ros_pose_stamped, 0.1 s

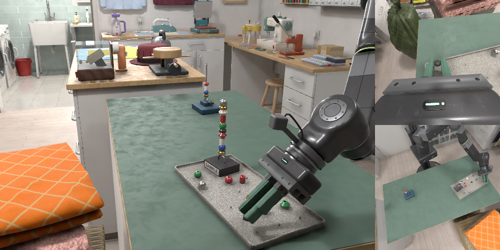R 788 299 50, 72 -14 -69, -19 -98 0, 16. Base. Camera 1128 736 407, -42 -84 -34, -89 45 0
pose: {position: {x: 0.7881, y: 0.2986, z: 0.0504}, orientation: {x: 0.914, y: -0.087, z: 0.395, w: 0.038}}
gripper: {position: 0.0158}
base: {forward: 0.0000, left: 0.0000, turn_left: 0.000}

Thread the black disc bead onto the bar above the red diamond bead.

pose: {position: {x: 0.7677, y: 0.2722, z: 0.0748}, orientation: {x: 0.912, y: -0.109, z: 0.393, w: 0.048}}
gripper: {position: 0.0000}
base: {forward: -0.0001, left: -0.0001, turn_left: 0.000}
